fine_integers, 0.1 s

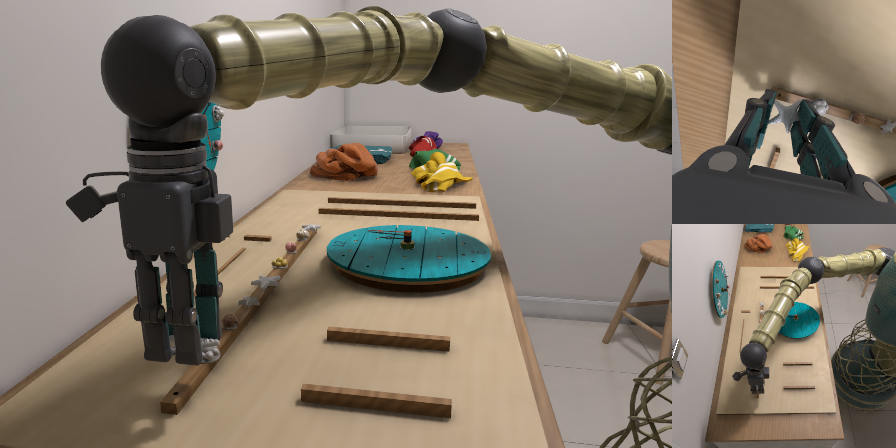R 889 254 84, 1 0 -100, -25 -97 0, 32. Base. Camera 775 709 317, -6 -96 -28, -100 6 -1
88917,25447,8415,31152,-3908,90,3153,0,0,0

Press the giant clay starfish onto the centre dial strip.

85344,22054,9486,31122,-4043,-1,2332,-4,2,3
